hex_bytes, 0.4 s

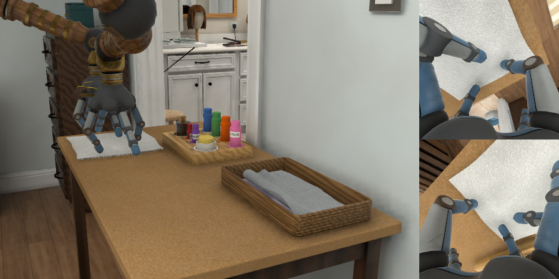R -274 380 1298, 0 100 0, 84 0 54, 76, tips 0 -48 179, 146 0 157, 0 48 178, -146 0 157. L -354 381 1484, 0 100 -1, -84 -1 -54, 76, tips 0 48 179, 146 0 158, 0 -48 179, -146 0 157. Base. Camera 408, 0 27 96, 100 0 0

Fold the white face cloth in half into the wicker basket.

7F78078138008008009BF80080080080080080080080080080080080080F7FF8148008008009C9800800800800800800800800800800800800800800800
